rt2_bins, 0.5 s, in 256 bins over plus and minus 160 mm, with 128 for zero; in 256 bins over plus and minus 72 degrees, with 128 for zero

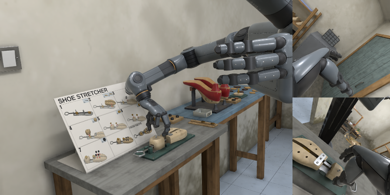R 480 -180 87, 7 -2 -100, -76 65 -6, 64, tips 16 6 124, 27 86 125, 6 87 125, -13 42 59. L 375 424 429, 88 -48 -5, -48 -88 1, 96, tips 17 13 122, 29 -106 123, 6 -107 125, -18 -107 121. Base. Camera 532 894 465, -1 -98 -22, -100 3 -6

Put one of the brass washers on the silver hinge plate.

0 81 77 141 127 118 121 80 128 129 128 128 128 128 128 128 128 128 127 132 128 128 128 128 128 128 0 128 128 128 128 128 128 128 128 128 128 128 128 128 128 128
